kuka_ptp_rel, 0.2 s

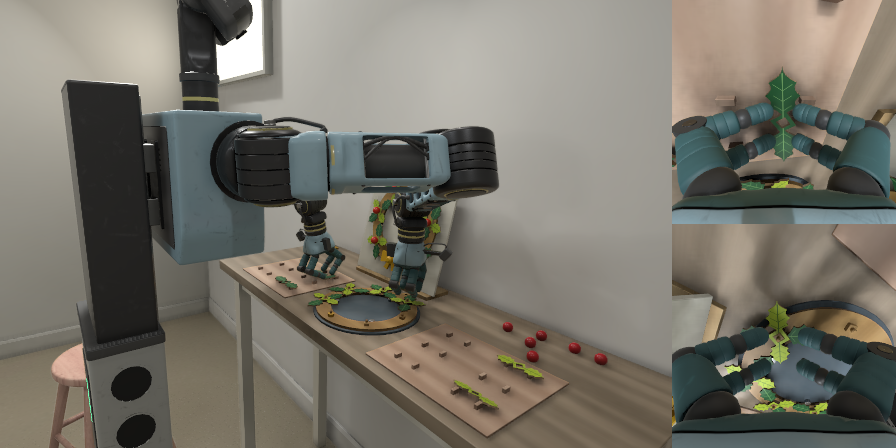R joints 93 31 -111 96 -90 70 33, 472 -107 28, 1 0 -100, -85 -52 -1, 25, tips 19 -21 109, 19 20 109, -19 20 109, -19 -21 109. L joints 90 51 -116 119 -113 62 80, 424 172 -2, 18 -4 -98, 98 9 18, 16, tips 19 15 109, 19 -17 110, -19 -16 110, -19 16 111. Torso joints 686. Base. Camera -178 -749 397, 56 80 -22, 82 -57 1

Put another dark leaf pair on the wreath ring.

R: PTP_REL {A1 1.56, A2 5.19, A3 -0.37, A4 4.53, A5 0.43, A6 1.52, A7 2.15}
R: GRIP(24.8)
R: SET_index({index_x 0.0, index_y 0.3, index_z 1.1})
R: SET_middle({middle_x 0.0, middle_y 0.5, middle_z 1.1})
L: PTP_REL {A1 0.26, A2 0.20, A3 0.16, A4 0.37, A5 0.21, A6 0.32, A7 0.01}
L: GRIP(1.0)
L: SET_thumb({thumb_x 0.0, thumb_y -0.8, thumb_z -1.2})
L: SET_index({index_x 0.0, index_y 2.1, index_z -1.6})
L: SET_middle({middle_x 0.0, middle_y 1.8, middle_z -2.4})
L: SET_ring({ring_x 0.0, ring_y -1.6, ring_z -1.5})
